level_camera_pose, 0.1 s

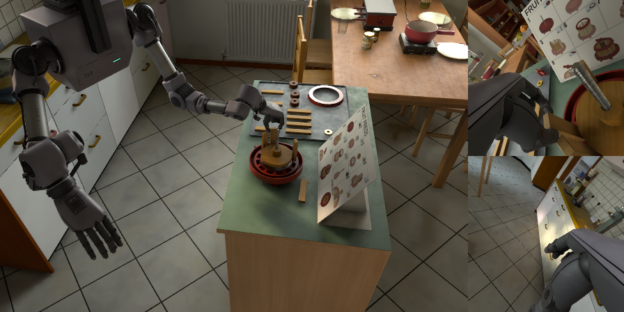R -347 747 548, 0 100 0, 78 0 -62, 96, tips 15 -12 123, 26 105 124, 5 106 125, -16 106 122, -40 102 103. L 137 976 1231, 2 99 11, -96 5 -28, 11, tips 15 -28 125, 22 -64 126, 5 -45 64, -12 -43 57, -28 -40 52. Base. Camera 1929, -2 67 74, 100 3 0
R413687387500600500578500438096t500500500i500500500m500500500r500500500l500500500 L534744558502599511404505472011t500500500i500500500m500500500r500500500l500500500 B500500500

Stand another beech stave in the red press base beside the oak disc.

L534745557502599511404505472000t501493499i499507498
